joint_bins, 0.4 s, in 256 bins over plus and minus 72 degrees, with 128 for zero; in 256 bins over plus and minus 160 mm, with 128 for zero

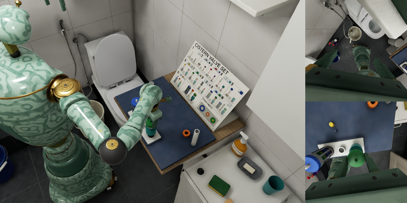R joints 95 116 -94 126 -126 106 2, 221 -513 154, 1 0 -100, -43 -90 0, 49. L joints 135 38 -112 84 163 -122 83, 478 246 392, 0 0 -100, 0 -100 0, 110. Torso joints 418. Base. Camera -319 -826 1115, 53 30 -79, 50 -87 1

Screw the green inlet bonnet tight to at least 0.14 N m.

140 128 121 128 121 137 202 99 128 128 128 128 128 128 128 255 128 128 128 128
